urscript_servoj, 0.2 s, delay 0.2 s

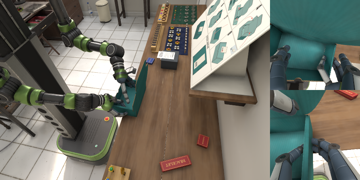R joints -10 -19 98 52 -42 56, 482 -111 831, 71 -2 -71, -2 -100 0, 4, tips 0 -24 144, 12 -2 144, -12 -3 145. L joints -20 -5 102 45 -58 101, 500 -16 902, 37 -21 -91, 10 -96 26, 126, tips 0 75 145, 12 -74 147, -12 -74 147. Torso joints 715. Base. Camera 719 -549 1581, -22 62 -76, 97 23 -9
servoj([-0.1760, -0.3260, 1.7115, 0.9024, -0.7269, 0.9788]) # right
rq_move(247) # right
set_thumb([0.000, -0.024, 0.144]) # right
set_index([0.012, -0.002, 0.144]) # right
set_middle([-0.012, -0.003, 0.145]) # right
servoj([-0.3565, -0.0823, 1.7795, 0.7913, -1.0162, 1.7600]) # left
rq_move(0) # left
set_thumb([0.000, 0.075, 0.145]) # left
set_index([0.012, -0.074, 0.147]) # left
set_middle([-0.012, -0.074, 0.147]) # left
set_torso([0.715])
set_base([0.000, 0.000, 0.0000])

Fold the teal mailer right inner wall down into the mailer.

servoj([-0.1755, -0.3264, 1.7119, 0.9039, -0.7272, 0.9777]) # right
rq_move(255) # right
set_thumb([0.000, -0.010, 0.139]) # right
set_index([0.012, -0.014, 0.138]) # right
set_middle([-0.012, -0.016, 0.137]) # right
servoj([-0.3853, -0.0685, 1.6865, 0.8163, -0.9398, 1.7134]) # left
set_index([0.012, -0.074, 0.146]) # left
set_base([0.000, 0.000, -0.0001])
